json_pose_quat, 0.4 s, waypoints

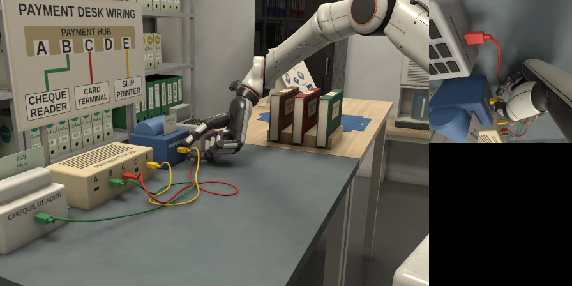R 799 -22 915, 42 88 -20, -28 -8 -96, 0, tips 20 61 175, 28 98 178, 10 64 89, -14 61 79, -31 60 72. Base. Camera 21 728 1223, 65 -71 -27, -74 -68 0
{"arm": {"position": [0.799, -0.022, 0.915], "rotation": [0.628, -0.732, 0.253, -0.070], "gripper": 0.000, "thumb": [0.020, 0.061, 0.175], "index": [0.028, 0.098, 0.178], "middle": [0.010, 0.064, 0.089], "ring": [-0.014, 0.061, 0.079], "little": [-0.031, 0.060, 0.072]}, "base": [0.000, 0.000, 0.000]}

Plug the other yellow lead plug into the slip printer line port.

{"arm": {"position": [0.781, -0.045, 0.935], "gripper": 0.001, "thumb": [0.020, 0.062, 0.175], "index": [0.028, 0.098, 0.179], "middle": [0.010, 0.065, 0.089], "ring": [-0.015, 0.061, 0.079], "little": [-0.030, 0.059, 0.072]}}
